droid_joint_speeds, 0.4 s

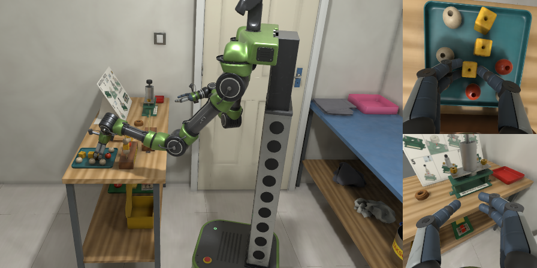R joints 61 7 101 77 -99 29, 502 -555 121, 93 -14 -34, -15 -99 0, 32, tips 0 -26 146, 12 24 147, -12 24 147. L joints -4 31 73 33 -74 100, 742 132 31, 35 9 -93, 24 -97 0, 24, tips 0 20 145, 12 -21 146, -12 -21 146. Torso joints 554. Base. Camera -45 1581 904, 16 -89 -42, -98 -20 4

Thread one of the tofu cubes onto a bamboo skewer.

[0.00, 0.00, 0.00, 0.00, 0.00, 0.00, 0.74, 0.000, 0.000, 0.000, 0.000, 0.000, 0.000, 0.000, 0.000, 0.000, -0.11, 0.03, 0.33, -0.10, -0.25, 0.29, 0.84, 0.000, 0.000, 0.000, 0.000, 0.000, 0.000, 0.000, 0.000, 0.000, 0.000, 0.000, 0.000, 0.000]
